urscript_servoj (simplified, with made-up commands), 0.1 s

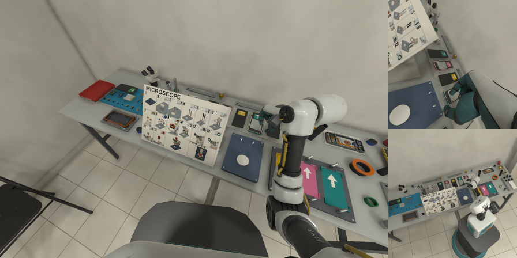R joints 26 13 126 25 -109 -6, 479 -238 214, 4 -3 -100, 93 36 3, 14, tips 15 26 124, 15 66 125, 6 43 74, -10 40 65, -22 39 59. Torso joints 325. Base. Camera 93 4 658, 61 7 -79, 10 -99 -1
servoj([0.4496, 0.2268, 2.1990, 0.4335, -1.8976, -0.1050])
rq_move(218)
set_thumb([0.015, 0.026, 0.124])
set_index([0.015, 0.066, 0.125])
set_middle([0.006, 0.043, 0.074])
set_ring([-0.010, 0.040, 0.065])
set_little([-0.022, 0.039, 0.059])
set_torso([0.325])
set_base([0.000, 0.000, 0.0000])

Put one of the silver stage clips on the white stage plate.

servoj([0.4834, 0.1521, 2.1345, 0.2301, -1.8751, -0.0648])
rq_move(235)
set_thumb([0.015, 0.032, 0.123])
set_index([0.015, 0.061, 0.124])
set_middle([0.006, 0.043, 0.071])
set_ring([-0.010, 0.040, 0.062])
set_little([-0.021, 0.040, 0.057])
